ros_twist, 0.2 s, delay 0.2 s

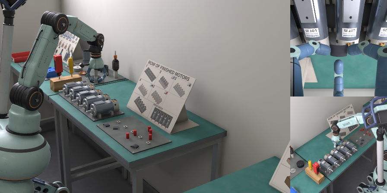R 427 198 935, -1 -1 -100, 51 86 -1, 29, tips 0 -25 133, 21 13 134, -15 9 130. Base. Camera -571 -1835 1722, 51 78 -36, 84 -55 0

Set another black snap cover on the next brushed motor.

twist: {linear: {x: 0.047, y: 0.202, z: -0.051}, angular: {x: -0.01, y: -0.01, z: 0.03}}
gripper: {position: 0.014}
thumb: {thumb_x: 0.000, thumb_y: 0.000, thumb_z: 0.000}
index: {index_x: 0.000, index_y: 0.000, index_z: 0.000}
middle: {middle_x: 0.000, middle_y: 0.000, middle_z: 0.000}
cmd_vel: {linear: {x: 0.000, y: 0.000}, angular: {z: 0.00}}
